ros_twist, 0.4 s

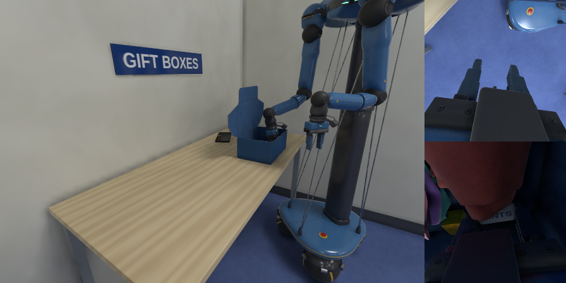R 343 -76 23, -18 16 -97, -67 -75 0, 59. L 304 248 136, 0 0 -100, -100 -3 0, 44. Base. Camera 898 1068 471, -12 -94 -31, -99 14 -4

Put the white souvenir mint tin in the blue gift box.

right_twist: {linear: {x: 0.000, y: 0.000, z: -0.001}, angular: {x: 0.00, y: 0.00, z: 0.00}}
right_gripper: {position: 0.074}
left_twist: {linear: {x: 0.000, y: 0.000, z: 0.000}, angular: {x: 0.00, y: 0.00, z: 0.00}}
left_gripper: {position: 0.044}
cmd_vel: {linear: {x: 0.000, y: 0.000}, angular: {z: 0.000}}
